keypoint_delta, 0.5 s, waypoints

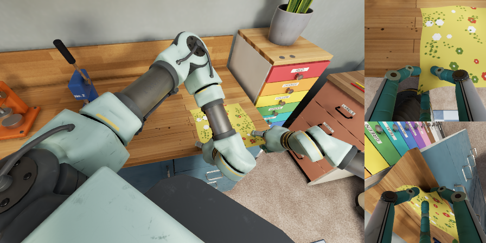R 322 534 379, -12 77 63, -78 32 -54, 27, tips 0 -22 146, 18 10 145, -19 11 145. L 101 536 331, -12 77 63, 77 -32 55, 22, tips 0 21 146, 16 -9 145, -16 -9 145. Camera 1376, 1 76 65, 100 -1 0

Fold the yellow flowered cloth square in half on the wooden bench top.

R502502494493502496507496505t500505500i496498500m504497500 L501500495492504494508497506t500492499i493505498m507504498
